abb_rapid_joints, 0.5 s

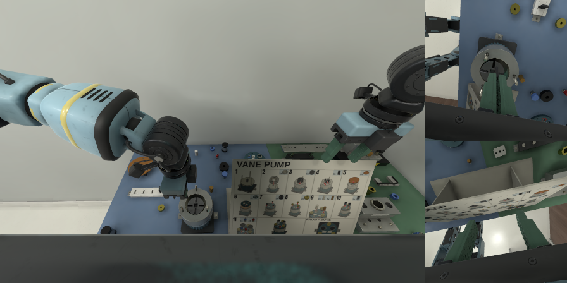R joints 109 71 -86 125 102 -100 55, 333 -324 319, 0 0 -100, 1 -100 0, 59. L joints 113 27 -110 128 -86 71 5, 295 84 209, -1 -1 -100, 100 -4 -1, 2. Torso joints 516. Base. Head 0 46. Camera 93 0 622, 70 0 -72, 0 -100 0
T_ROB_R: MoveAbsJ [109.1,70.9,-85.7,125.4,102.1,-100.1,55.5], vmax, fine, tool0;
T_ROB_R: g_MoveTo 59.3;
T_ROB_L: MoveAbsJ [113.1,27.3,-109.7,127.9,-86.2,71.4,5.2], vmax, fine, tool0;
T_ROB_L: g_MoveTo 2.5;
Set_torso [516.4];
Set_base [0.0,0.0,0.0];
Set_head [0.0,45.9];

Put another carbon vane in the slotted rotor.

T_ROB_R: MoveAbsJ [109.2,71.0,-85.6,125.5,102.1,-100.1,55.5], vmax, fine, tool0;
T_ROB_L: MoveAbsJ [109.1,24.7,-113.2,126.9,-92.5,68.6,11.8], vmax, fine, tool0;
T_ROB_L: g_MoveTo 0.5;
Set_base [-0.1,-0.2,0.0];
